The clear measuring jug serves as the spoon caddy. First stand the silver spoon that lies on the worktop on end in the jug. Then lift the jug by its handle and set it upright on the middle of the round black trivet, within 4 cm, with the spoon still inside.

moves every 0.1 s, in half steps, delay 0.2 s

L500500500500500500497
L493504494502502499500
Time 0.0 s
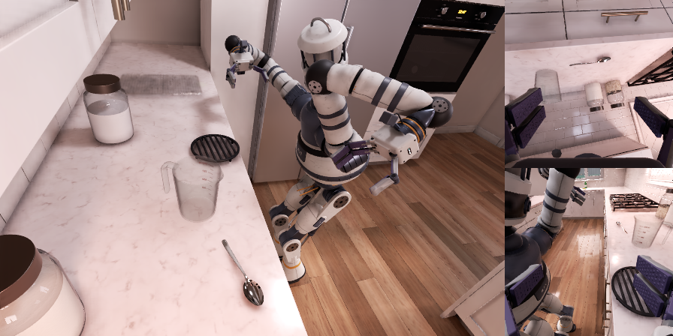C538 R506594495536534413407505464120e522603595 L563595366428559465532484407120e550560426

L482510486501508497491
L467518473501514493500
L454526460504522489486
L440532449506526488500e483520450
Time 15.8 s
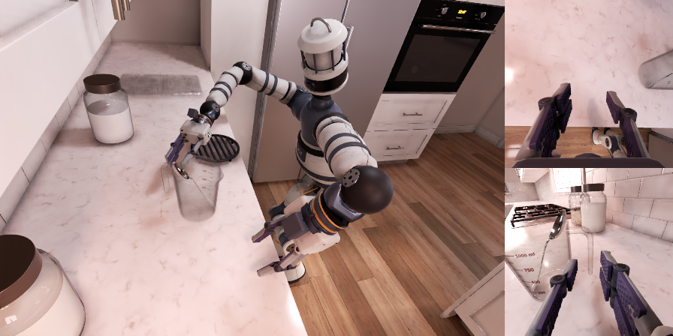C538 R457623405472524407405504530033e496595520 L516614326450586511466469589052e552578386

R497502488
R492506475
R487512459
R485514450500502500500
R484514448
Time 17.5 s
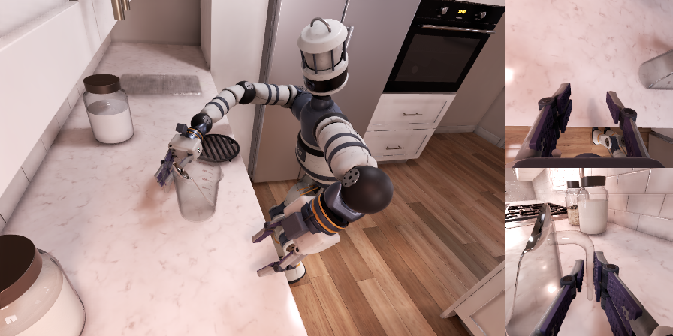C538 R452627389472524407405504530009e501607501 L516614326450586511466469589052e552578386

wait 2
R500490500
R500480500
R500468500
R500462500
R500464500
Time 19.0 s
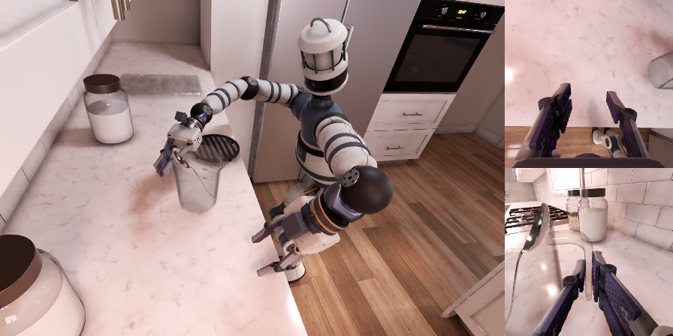C538 R452618389471524407405504531009e502601502 L516614326450586511466469589052e552578386

R504496578
R507496599
R506496610
R507496612
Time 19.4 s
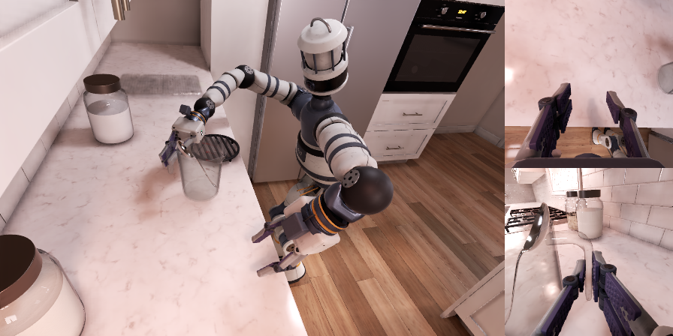C538 R453617405470524407405504531009e497594519 L516614326450586511466468589052e552578385

R506498615
R507498612
R506500615501498497500
R506500615
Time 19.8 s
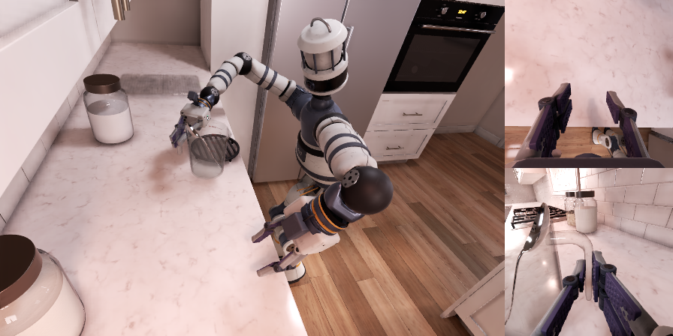C538 R454617428471524407405504531009e496590542 L516614326450586511466468589052e552578385

R506500615499498498500
R506500610e526526607
R505504604e528534597
R505514584
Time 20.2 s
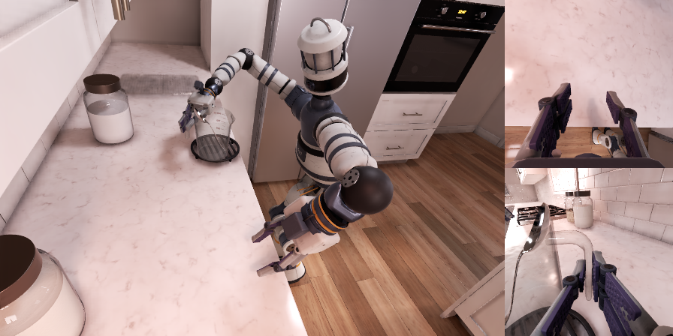C538 R455617451472524407405505530009e501593565 L516614326450586511466468589052e552578385

R503524558
R502526528
R501526511
R501518502
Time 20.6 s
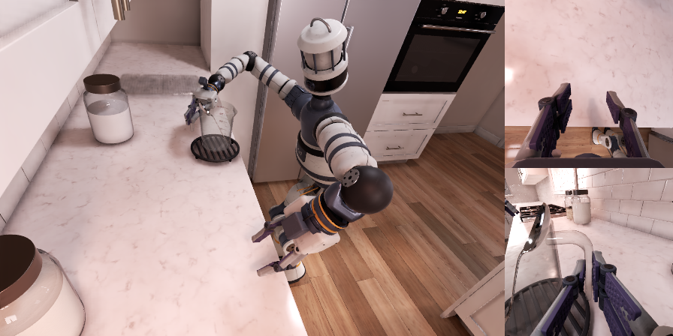C538 R456621464472524407405505530009e504599576 L516614326450586511466469589052e552578385

R500506500
hold
hold
R500500500
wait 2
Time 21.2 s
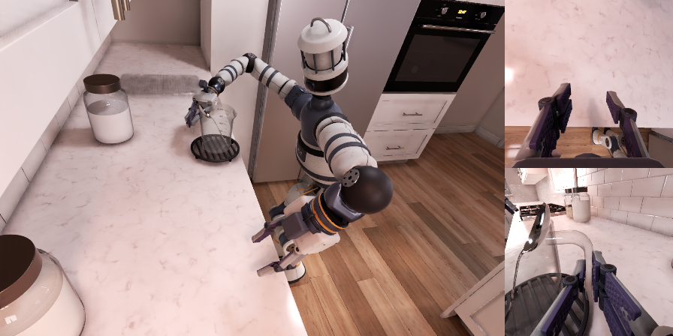C538 R456623464472524407405505530009e504601577 L516614326450586511466469589052e552578386

hold
hold
hold
hold
hold
R500500500500500500523
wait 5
R501500502
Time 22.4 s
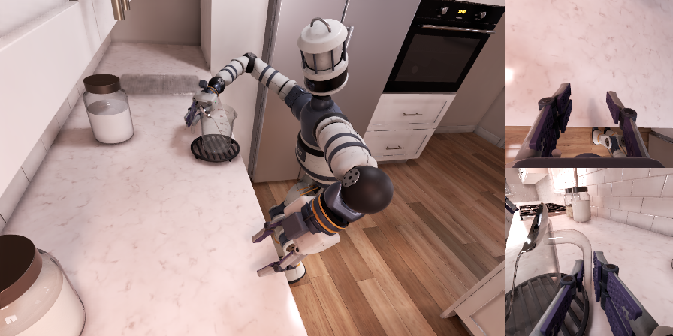C538 R456623464472524407405505530030e504600577 L516614326450586511466469589052e552578386

R503498512
R508496525
R513488541
R517480554500498500507
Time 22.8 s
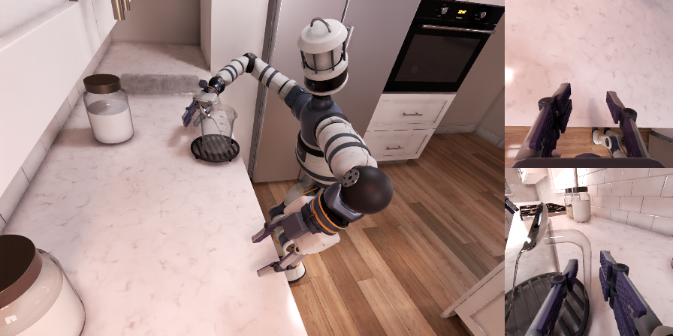C538 R456622466472524407405505530032e506601579 L516614326450586511466469589052e552578386

R520474566
R521470572502498499513
R520470570
R518474560500500500515
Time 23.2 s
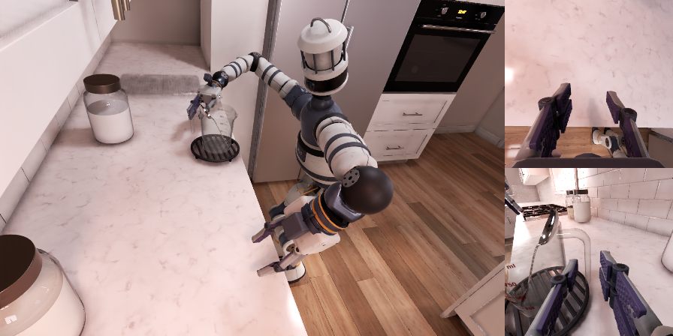C538 R460618477472524407405505530032e514601589 L516614326450586511466469589052e552578385

R514480544
R508486527
R504494514
hold
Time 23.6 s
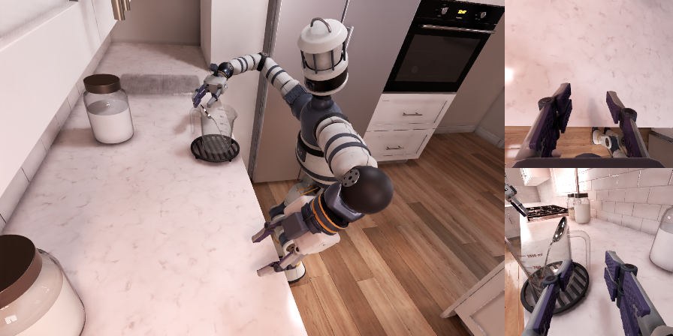C538 R463613489472524407405505530047e522603595 L516614326450586511466469589052e552578386

hold
hold
hold
hold
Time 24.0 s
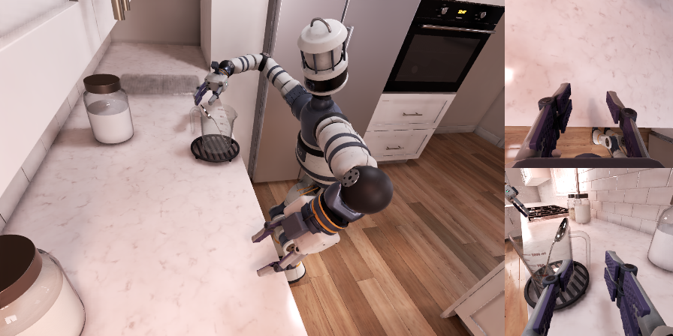C538 R464613490472524407405505530047e522603596 L516614326450586511466469589052e552578386

hold
hold
hold
hold
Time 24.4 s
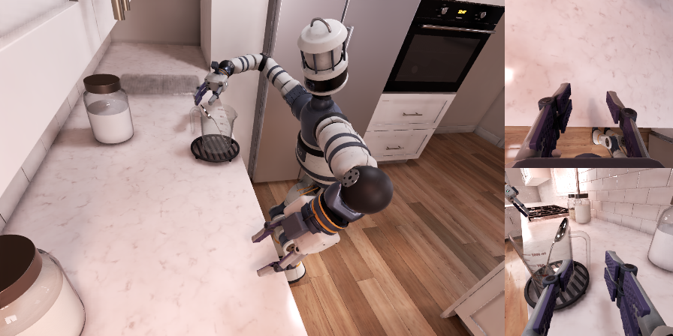C538 R464613490472524407405505530047e522603596 L516614326450586511466469589052e552578386

hold
hold
hold
hold
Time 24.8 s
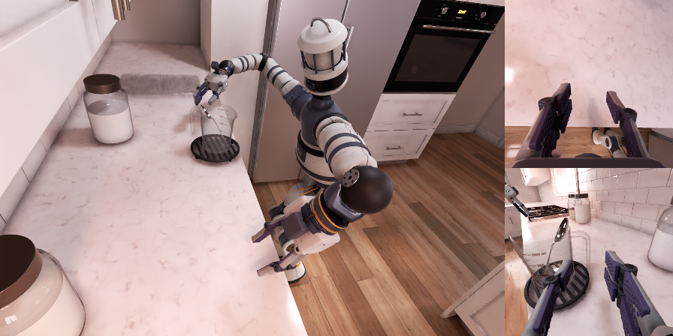C538 R464613490472524407405505530047e522603596 L516614326450586511466469589052e552578386

done
